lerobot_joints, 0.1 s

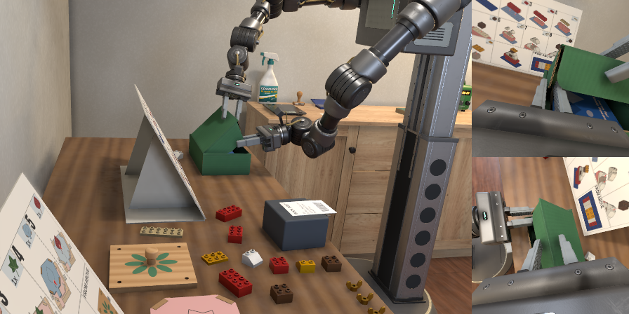R joints 84 6 -127 70 -20 9 -115, 610 20 169, 15 51 -85, 98 6 21, 34. L joints 46 4 -135 60 77 -68 -111, 591 101 106, 98 8 -19, 9 -100 2, 15. Torso joints 878. Base. Camera 881 1513 502, -19 -94 -30, -98 17 8
{"right_j1.pos": 84.1, "right_j2.pos": 6.2, "right_j3.pos": -126.5, "right_j4.pos": 69.9, "right_j5.pos": -20.5, "right_j6.pos": 8.8, "right_j7.pos": -114.8, "right_grip.pos": 31, "left_j1.pos": 46.2, "left_j2.pos": 4.3, "left_j3.pos": -135.2, "left_j4.pos": 59.6, "left_j5.pos": 77.2, "left_j6.pos": -67.8, "left_j7.pos": -111.3, "left_grip.pos": 14, "t1.pos": 877.6, "forward.pos": 0.0, "left.pos": 0.0, "turn_left.pos": 0.0}

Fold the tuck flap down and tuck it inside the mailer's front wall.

{"right_j1.pos": 83.7, "right_j2.pos": 6.0, "right_j3.pos": -126.7, "right_j4.pos": 68.9, "right_j5.pos": -20.5, "right_j6.pos": 9.2, "right_j7.pos": -114.9, "right_grip.pos": 28, "left_j1.pos": 38.4, "left_j2.pos": 6.4, "left_j3.pos": -119.5, "left_j4.pos": 62.5, "left_j5.pos": 82.1, "left_j6.pos": -55.4, "left_j7.pos": -127.3, "left_grip.pos": 14, "t1.pos": 877.3, "forward.pos": 0.1, "left.pos": 0.0, "turn_left.pos": 0.0}
